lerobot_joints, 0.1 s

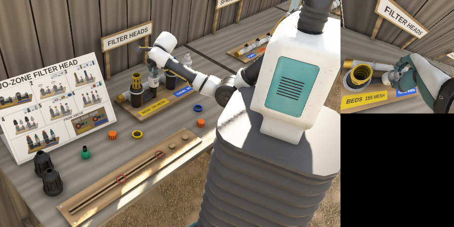R joints 24 -3 82 -30 -81 46, 548 -287 152, 0 -1 -100, 68 -73 1, 34, tips 15 23 124, 23 71 125, 6 71 125, -10 40 66, -22 39 59. Torso joints 460. Base. Camera -16 839 987, 29 -70 -65, -90 -43 6
{"j1.pos": 24.5, "j2.pos": -2.8, "j3.pos": 81.8, "j4.pos": -30.3, "j5.pos": -80.5, "j6.pos": 45.8, "grip.pos": 35, "thumb_x.pos": 14.9, "thumb_y.pos": 22.6, "thumb_z.pos": 124.0, "index_x.pos": 23.4, "index_y.pos": 70.9, "index_z.pos": 125.3, "middle_x.pos": 5.9, "middle_y.pos": 71.3, "middle_z.pos": 124.9, "ring_x.pos": -9.9, "ring_y.pos": 40.2, "ring_z.pos": 66.0, "little_x.pos": -21.6, "little_y.pos": 38.8, "little_z.pos": 59.5, "t1.pos": 460.2, "forward.pos": 0.0, "left.pos": 0.0, "turn_left.pos": 0.0}

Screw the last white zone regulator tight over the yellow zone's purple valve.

{"j1.pos": 25.0, "j2.pos": -3.3, "j3.pos": 80.8, "j4.pos": -31.8, "j5.pos": -81.4, "j6.pos": 48.2, "grip.pos": 28, "thumb_x.pos": 14.8, "thumb_y.pos": 26.0, "thumb_z.pos": 124.0, "index_x.pos": 23.4, "index_y.pos": 66.8, "index_z.pos": 125.3, "middle_x.pos": 5.9, "middle_y.pos": 68.1, "middle_z.pos": 124.9, "ring_x.pos": -9.9, "ring_y.pos": 40.2, "ring_z.pos": 66.1, "little_x.pos": -21.4, "little_y.pos": 38.8, "little_z.pos": 59.6, "t1.pos": 460.2, "forward.pos": 0.1, "left.pos": 0.0, "turn_left.pos": 0.0}
